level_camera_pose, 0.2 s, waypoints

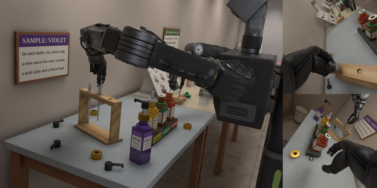R 196 278 1327, 0 100 0, -77 0 -64, 37, tips 13 15 104, 20 64 105, 5 64 105, -9 34 56, -18 33 50. L -137 233 1085, 0 100 0, -9 0 -100, 5, tips 13 -29 104, 20 -49 105, 5 -45 105, -8 -33 52, -17 -32 47. Base. Camera 1249, 2 24 97, 100 -9 0
R549569582500600500423500436037t500500500i500500500m500500500r500500500l500500500 L466558521500600500491500400005t500500500i500500500m500500500r500500500l500500500 B500500500

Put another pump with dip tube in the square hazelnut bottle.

R549569582500600500423500437037i500501499 L466542521500600500491500400000t501492498i499505498m500503499r500500498l500500498
